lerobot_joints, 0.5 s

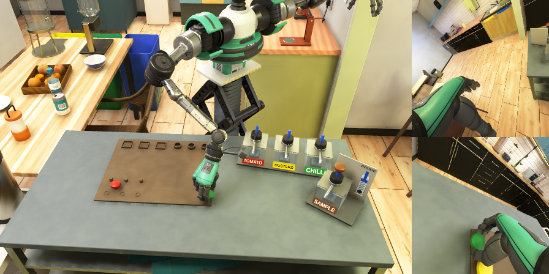R joints 94 76 -121 90 48 -64 105, 451 -546 28, -1 0 -100, 34 -94 0, 31, tips 15 22 124, 24 68 125, 6 68 125, -10 40 65, -22 39 59. L joints 110 86 -61 108 92 -100 22, 381 399 464, 0 0 -100, -100 0 0, 96, tips 15 12 123, 21 -106 124, 4 -106 125, -13 -107 122, -28 -104 102. Torso joints 337. Base. Camera 1083 -1080 985, -59 49 -64, 65 76 -1
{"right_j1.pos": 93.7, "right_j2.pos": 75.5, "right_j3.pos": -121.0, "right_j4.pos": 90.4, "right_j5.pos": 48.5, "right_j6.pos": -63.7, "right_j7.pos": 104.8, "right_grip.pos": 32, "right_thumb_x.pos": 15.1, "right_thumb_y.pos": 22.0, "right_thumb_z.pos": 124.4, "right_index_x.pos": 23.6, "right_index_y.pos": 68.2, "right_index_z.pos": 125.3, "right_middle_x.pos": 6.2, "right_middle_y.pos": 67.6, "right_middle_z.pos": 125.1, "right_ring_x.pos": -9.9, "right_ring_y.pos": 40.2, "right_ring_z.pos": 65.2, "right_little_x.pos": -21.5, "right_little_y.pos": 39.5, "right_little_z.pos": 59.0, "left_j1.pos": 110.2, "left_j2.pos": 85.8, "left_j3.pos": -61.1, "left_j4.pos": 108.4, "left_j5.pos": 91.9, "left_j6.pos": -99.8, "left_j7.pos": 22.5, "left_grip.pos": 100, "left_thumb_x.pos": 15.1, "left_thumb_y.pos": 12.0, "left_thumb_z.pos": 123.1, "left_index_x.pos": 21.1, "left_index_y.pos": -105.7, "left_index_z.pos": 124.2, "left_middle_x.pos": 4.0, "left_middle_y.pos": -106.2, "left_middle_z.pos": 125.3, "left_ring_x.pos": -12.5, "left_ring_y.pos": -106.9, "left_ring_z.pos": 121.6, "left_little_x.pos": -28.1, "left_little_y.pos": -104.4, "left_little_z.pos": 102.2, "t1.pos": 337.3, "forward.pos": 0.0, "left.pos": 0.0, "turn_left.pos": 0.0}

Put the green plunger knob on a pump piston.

{"right_j1.pos": 97.7, "right_j2.pos": 78.4, "right_j3.pos": -117.4, "right_j4.pos": 96.4, "right_j5.pos": 49.4, "right_j6.pos": -69.8, "right_j7.pos": 100.1, "right_grip.pos": 15, "right_thumb_x.pos": 18.0, "right_thumb_y.pos": 57.5, "right_thumb_z.pos": 112.1, "right_index_x.pos": 21.8, "right_index_y.pos": 49.3, "right_index_z.pos": 119.3, "right_middle_x.pos": 5.6, "right_middle_y.pos": 51.5, "right_middle_z.pos": 118.8, "right_ring_x.pos": -9.7, "right_ring_y.pos": 40.0, "right_ring_z.pos": 59.4, "right_little_x.pos": -20.9, "right_little_y.pos": 39.5, "right_little_z.pos": 54.4, "left_j1.pos": 110.2, "left_j2.pos": 85.8, "left_j3.pos": -61.1, "left_j4.pos": 108.4, "left_j5.pos": 91.9, "left_j6.pos": -99.8, "left_j7.pos": 22.4, "left_grip.pos": 100, "left_thumb_x.pos": 15.1, "left_thumb_y.pos": 12.0, "left_thumb_z.pos": 123.1, "left_index_x.pos": 21.1, "left_index_y.pos": -105.7, "left_index_z.pos": 124.2, "left_middle_x.pos": 4.0, "left_middle_y.pos": -106.2, "left_middle_z.pos": 125.3, "left_ring_x.pos": -12.5, "left_ring_y.pos": -106.9, "left_ring_z.pos": 121.6, "left_little_x.pos": -28.1, "left_little_y.pos": -104.4, "left_little_z.pos": 102.2, "t1.pos": 337.4, "forward.pos": -0.1, "left.pos": 0.0, "turn_left.pos": 0.0}
